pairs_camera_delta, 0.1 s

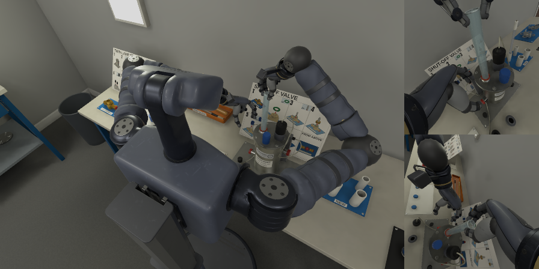R 241 -150 874, 12 65 75, -35 -68 65, 16, tips 16 30 124, 24 61 125, 5 62 125, -10 43 56, -22 41 51. L 189 -62 1006, 33 80 49, -83 50 -25, 60, tips 15 -9 125, 24 -84 125, 7 -84 125, -10 -41 65, -21 -39 59. Base. Camera 1034, -12 -65 -75

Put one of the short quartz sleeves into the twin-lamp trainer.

R: position x=+5 y=+29 z=+33 rotation rx=+0.5 ry=+2.5 rz=+2.8 grip=-15 thumb thumb_x=+1 thumb_y=+23 thumb_z=-8 index index_x=-2 index_y=-10 index_z=-3 middle middle_x=+0 middle_y=-12 middle_z=-5 ring ring_x=+0 ring_y=+0 ring_z=+0 little little_x=+1 little_y=-1 little_z=+1 | L: position x=-21 y=+5 z=+0 rotation rx=+6.6 ry=+0.5 rz=+6.6 grip=-1 thumb thumb_x=+0 thumb_y=+0 thumb_z=+0 index index_x=+0 index_y=+0 index_z=+0 middle middle_x=+0 middle_y=+0 middle_z=+0 ring ring_x=+0 ring_y=+0 ring_z=+0 little little_x=+0 little_y=+0 little_z=+0 | base forward=+0 left=+0 turn_left=+0.0
